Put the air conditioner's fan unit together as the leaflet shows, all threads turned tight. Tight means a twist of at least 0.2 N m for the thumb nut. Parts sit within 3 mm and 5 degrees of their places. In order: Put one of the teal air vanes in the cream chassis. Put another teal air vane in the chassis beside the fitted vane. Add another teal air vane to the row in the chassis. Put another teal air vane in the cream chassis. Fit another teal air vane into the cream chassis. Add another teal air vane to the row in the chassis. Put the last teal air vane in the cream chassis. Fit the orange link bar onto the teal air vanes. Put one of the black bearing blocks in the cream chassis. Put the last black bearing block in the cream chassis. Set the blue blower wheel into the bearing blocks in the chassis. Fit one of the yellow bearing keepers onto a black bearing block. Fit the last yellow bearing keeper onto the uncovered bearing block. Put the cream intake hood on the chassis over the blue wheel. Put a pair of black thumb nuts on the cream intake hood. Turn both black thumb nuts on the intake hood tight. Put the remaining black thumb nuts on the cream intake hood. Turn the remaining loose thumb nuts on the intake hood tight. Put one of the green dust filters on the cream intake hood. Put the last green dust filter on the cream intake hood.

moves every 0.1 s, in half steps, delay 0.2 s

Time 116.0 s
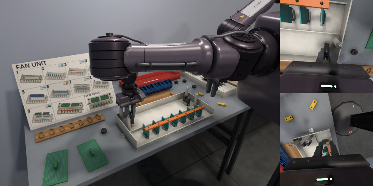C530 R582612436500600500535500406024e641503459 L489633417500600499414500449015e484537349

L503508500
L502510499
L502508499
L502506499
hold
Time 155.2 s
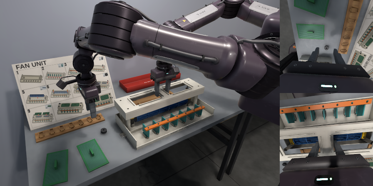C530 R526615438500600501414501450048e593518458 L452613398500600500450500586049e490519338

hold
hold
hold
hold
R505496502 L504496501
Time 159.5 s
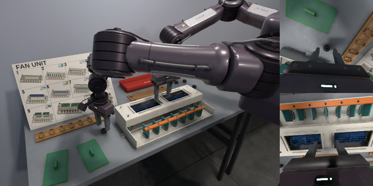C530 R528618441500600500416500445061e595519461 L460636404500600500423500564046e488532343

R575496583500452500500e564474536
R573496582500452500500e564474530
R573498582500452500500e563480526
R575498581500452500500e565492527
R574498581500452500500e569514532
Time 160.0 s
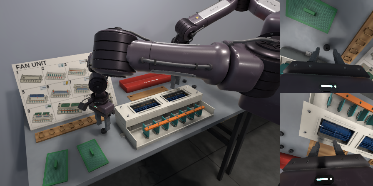C530 R547615463500600500447500415047e614511473 L461635404500600500423500564046e488532343

R573500582500452500500e573532535
R573510582499454498500e566536529
R570524581500454500500e555536522
R565542574500456500500e545544520
R561556567502460499500e536552517
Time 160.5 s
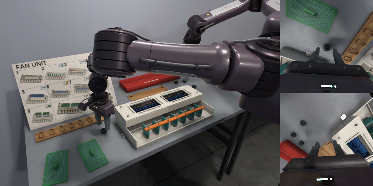C530 R567616486500600500490500401047e635514481 L461635404500600500423500564046e488532343

R558562564502462499500e528554513
R554560559500466500500e518544508
R540548545500474500500e510532505
R527534526502484499500e508528504
R512516510502492499500e499522503
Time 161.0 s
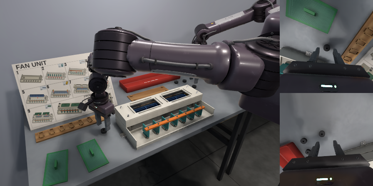C530 R583631505500600499527499404047e646527485 L461635404500600500423500564046e488532343

Re496510501
hold
hold
hold
hold
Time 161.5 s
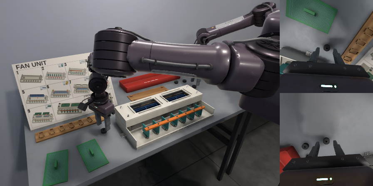C530 R586636509501600500534500406047e648531486 L461635404500600500423500564046e488532343

R501500497
R499500496
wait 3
R502512499499500503500 L500512500
R502526499 L500526500
R502530499 L499532498
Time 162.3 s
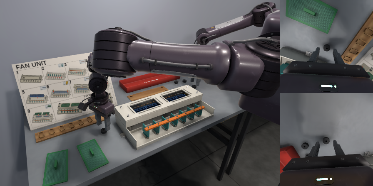C530 R586636509501600500534500406047e648531486 L461635404500600500423500564046e488532343

R500526500 L502528499
R501516497 L502516499
hold
hold
R502498499500500500460 L502496499500500500460
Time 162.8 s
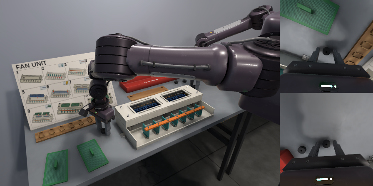C530 R586643509500600499535500406047e646535486 L460643405500600500423500564046e488536345

R502498499500500500460 L502498499500500500460
R502500499500500500460 L501498497500500500460
L501498497
L502498499500500500463
R501498497500500500466
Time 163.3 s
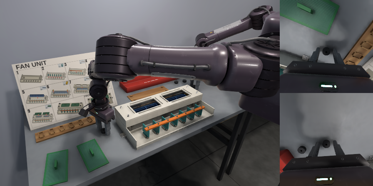C530 R586643509500600499535500406047e646535486 L460643405500600500423500564037e488536345

hold
hold
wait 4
R502478493500496500500 L503480497500496500500
R500458483500490500500 L508458497500488500500
R492446456501470502500 L521434499500466500500
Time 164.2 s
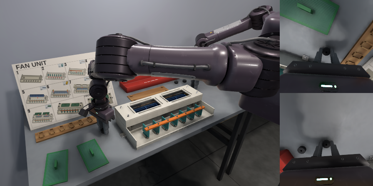C530 R586643509500600499535499406026e646535486 L460643405500600500423500564025e488536345

R487442428500450500500 L536418500500442500500
R482440417500440500500 L545410501500428500500e502470476
R480442411500438500500e489460493 L547414500500420500500e503464486
R482444411500438500500e483460494 L549434501497414499500e506466493
R482446411500436500500e480464492 L554458502499410498500e504472501
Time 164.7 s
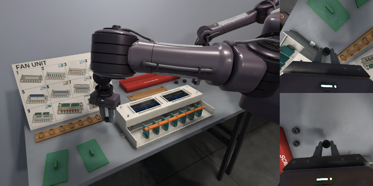C530 R583629495499600500564500423026e649526485 L467624405500600501404500529025e488530337

R481452407498434501500e471468491 L554476502500408500500e505478502
R479460403499432498500 L554482502500408500500e503484503
R479468403500432500500 L552484502499412498500e501494504
R482476409498436501500 L546490502499420498500e499502503
R487500436498456501500 L532508501500446500500
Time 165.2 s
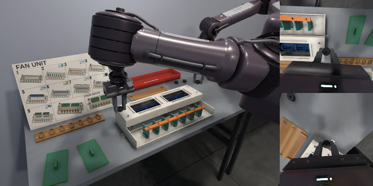C530 R577615470500600500597500476026e644516483 L481613405499600500415500447025e489522335

R493520469500478500500 L516524498500472500500
R500520489 L506520500
L503506501
hold
hold
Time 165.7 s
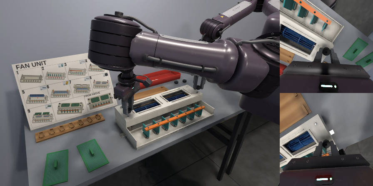C530 R573615455500600500599500511026e636514481 L488616406500600500445500416025e489524335

hold
hold
hold
R503500501 L500498500
hold
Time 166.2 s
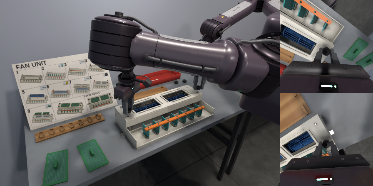C530 R574615455500600500599500511026e636514481 L488616406500600500445500416025e489524335

hold
hold
R502502499 L504502499
R501506497 L504506499
R501508497 L503508497
R501510497500498500500 L503508497501498502500
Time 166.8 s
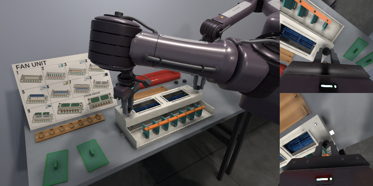C530 R574616455500600500599500511026e636514481 L488616406500600500445500416025e489524335

R501510497 L504508499
R501510497 L504508499500500500500
R502510499 L502510499
R502508499 L502510499
R502506499 L502506499
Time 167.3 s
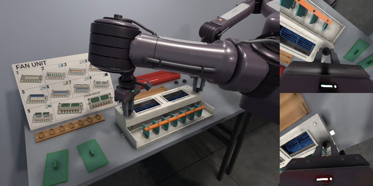C530 R573619455500600499599500512026e634516482 L488619405500600500446500416025e488526335

hold
hold
R502504499500546500500 L502504499500546500500
R502504499500592500500 L502504499500592500500e502488512
R504504499500608500500 L502504499499608503500
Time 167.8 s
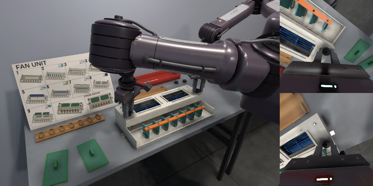C530 R573620455500600500599500512026e634517482 L488620405500600500446500416025e488526336

R504504499500610500500 L502504499501610502500
R504504499500610500500 L502504499500612500500e503488514
R504504499500610500500 L502504499500612500500
R506504498497610499500e503516503 L502504499500610500500e504484511
R506504498497610499500e500502500 L502504499500610500500
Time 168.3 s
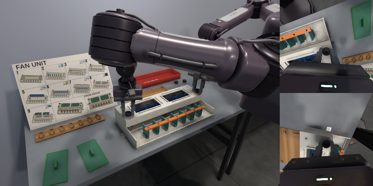C530 R573620455500600500566500425026e635522483 L488620405500600500400500497025e489523337

R506504498499608498500e497496499 L502504499500610500500e499500504
R506504498499608498500 L502504499500610500500
R505504496497610499500e501510502 L502504499500610500500
R505504496497610499500e496496499 L504504499500610500500e499504504
R505504496497610499500 L504504499500612500500
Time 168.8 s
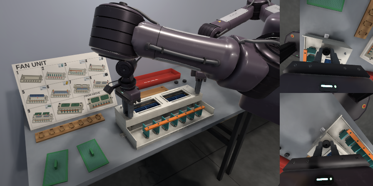C530 R573620455499600500470500405026e636524484 L488620405500600500447500585025e490520338

R505504496497610499500e501508502 L504504499500612500500e498508507
R505504496497608499500e495496498 L504504499500610500500
R504504494497608499500 L504504499500610500500
R504502494497610499500e499512503 L504504499500610500500e499504504
R504502494497610499500e496500499 L504504499500610500500
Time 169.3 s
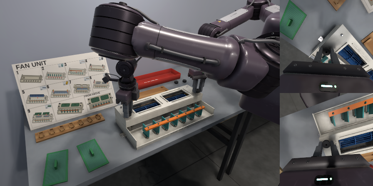C530 R573620456499600500403500477026e636523484 L488620406500600500546500589025e490520338

R502502495497610499500e497496499 L504502499500610500500e499502509
R502502495497610499500 L504502499500612500500e497512503
R502502495497610499500e498504501 L504502499500612500500
R502502495498608501500e497498499 L502502499500610500500
R501502496498608501500 L502502499500610500500e499502504
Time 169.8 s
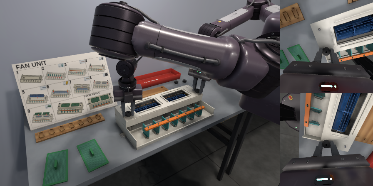C530 R574620455500600500431500573026e636524484 L488620406500600500600500504025e489521337

R501502496497610499500e496502499 L501502497500610500500
R501502497497610499500e497496499 L501502497500612500500
R501502497498602501500 L501502497500604500500
R501502497498564501500 L502502499500564500500
R501502497498524501500
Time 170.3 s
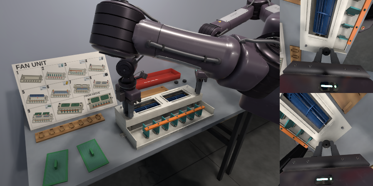C530 R574620455500600500527500596026e636523483 L488620406500600500554500416025e490519338

L502502499500504500500
hold
R502500499500500500500 L502498499500500500500
hold
hold
hold
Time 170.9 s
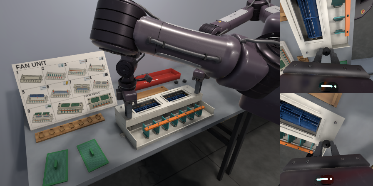C530 R574620455500600500553500585026e636524484 L488620406500600500528500404025e490518338

hold
hold
hold
hold
R502498499500500500510 L502498499500500500510
R502498499500500500508 L502498499500500500509
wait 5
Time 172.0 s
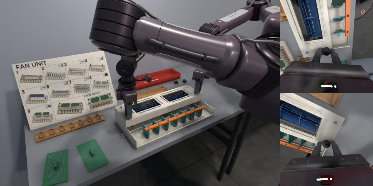C530 R574620455500600500553500585036e636524484 L488620406500600500528500404035e490518338

R502502499498474501500 L504500499500474500500
R501502497498432501500 L502502499500432500500
R502502499500406500500e495486498 L501502497500406500500
R502500499501398502500 L501500497500400500500
R501500497501398502500 L502500499500400500500
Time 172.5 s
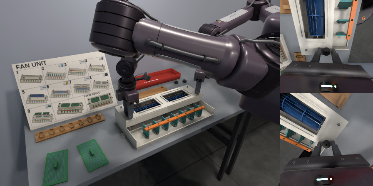C530 R573620455500600499531501595034e636524484 L488620406500600500551500414034e490519338

R504498499500400500500e492480495 L503498501501398502500e498510505
R504498499500398500500 L502498499500398500500
R502498499501398502500 L502498499500400500500
R502500499501398502500e493484494 L501500497500398500500
R503500501500398500500 L502498499500398500500
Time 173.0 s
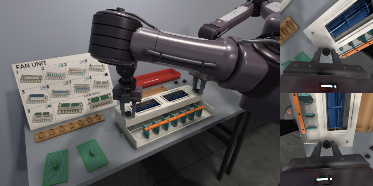C530 R574620455500600499439501579034e635519482 L488620406500600500600500493034e489523337

R502498499500400500500e490478491 L504498499500398500500
R502498499501400502500 L502498499498398501500e499506509
R502498499501398502500 L502500499500400500500
R502500499500398500500 L502498499501400502500
R502500499500398500500e490482491 L504498499500398500500e501494508
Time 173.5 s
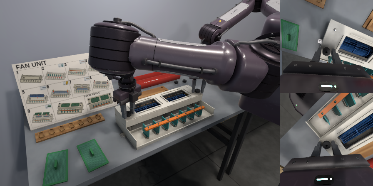C530 R573620455500600499400500495034e633513480 L488620406500600500562500578034e488527336

R502500499499400503500 L504498499500398500500
R502498499499400503500e499496498 L502498499500398500500
R504498499500398500500 L504500499500398500500e500498506
R502498499501398502500e494494496 L502498499500400500500
R502498499501398502500e501508504 L502498499500400500500e501500508
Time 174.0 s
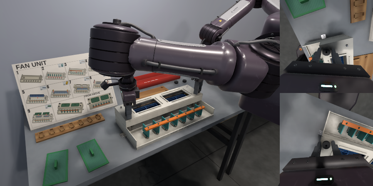C530 R573620455500600499448499414034e632509478 L488620406500600500470500595034e488528335

R504500499500400500500 L502498499500398500500
R503500501500398500500e496502499 L503498501500398500500e499500509
R502498499501398502500e501504502 L504498499500398500500e501494508
R502498499501398502500 L504498499500398500500
R504500499500400500500e499506503 L502498499500400500500
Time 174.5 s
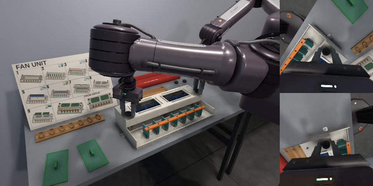C530 R573620455500600499542499409034e631509478 L488620406500600500404500530034e488527335

R502500499500400500500 L502498499500400500500e501494508
R503500501500426500500 L502500499500426500500
R502498499500466500500 L502498499500466500500
hold
R504498499500500500466 L502498499500500500466
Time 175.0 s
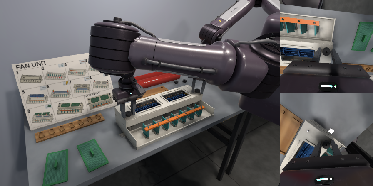C530 R573620455500600500597500475034e631508478 L488620406500600500417500445034e488527336

hold
hold
R502500499 L504498499
hold
hold
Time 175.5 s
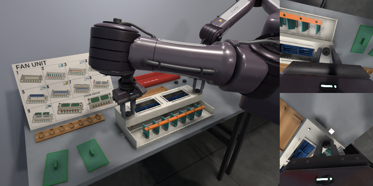C530 R573620455500600500598500478025e631508477 L488620406500600500419500442030e488527336

hold
R504500499500528500500 L504498499500528500500e501492508
R504500499500570500500 L504498499500570500500
R504500499500594500500 L502498499500594500500
R504500499500602500500 L502498499500602500500e502488512
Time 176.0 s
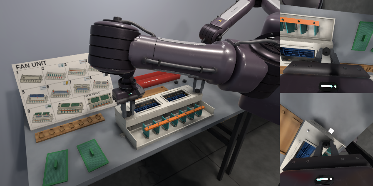C530 R573620455500600500593500463024e631508478 L488620406500600500410500456024e488527336

R504500499500604500500 L502498499500602500500
R504500499500604500500 L502498499500602500500
R504500499499602498500 L502498499500602500500e503482508
R506500498497602499500 L502496499500604500500
R506500498500604500500e505520507 L502496499500604500500
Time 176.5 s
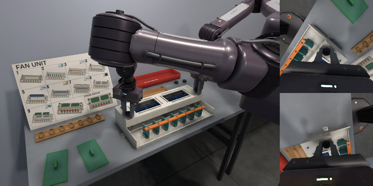C530 R573620455500600500523500403024e633515481 L488620406500600500413500549024e489524337

R505500496499604498500 L502496499500602500500
R505500496497604499500 L502496499500602500500e499502504
R505500496497604499500e501516504 L502496499500602500500
R505500496497602499500 L502496499500602500500e500500506
R505500496497604499500 L502496499500604500500
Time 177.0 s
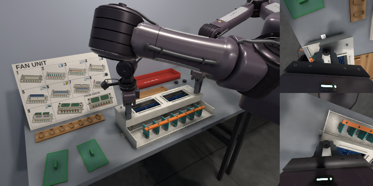C530 R573620455499600500432500427024e635520483 L488620406500600500492500600024e489521337

R505500496497604499500 L502496499500604500500
R505500496497602499500e499514503 L502496499500604500500e499504509
R502500495497602499500e496496499 L502496499500602500500
R502500495497604499500e496498499 L502496499500602500500
R502500495497604499500 L502496499500602500500e499502504
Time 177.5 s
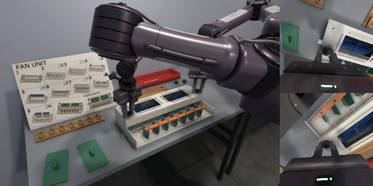C530 R573620455500600500401500515024e636524484 L488621405500600500579500561024e489520337

R502500495497602499500e497498499 L503496501500602500500e497512503
R502500495497602499500e497494499 L503496501500604500500
R502500495498604501500 L503496501500604500500e500496506
R503500497498604501500e501512504 L503496501500602500500e499504504
R501498497497604499500e498498501 L503496501500602500500
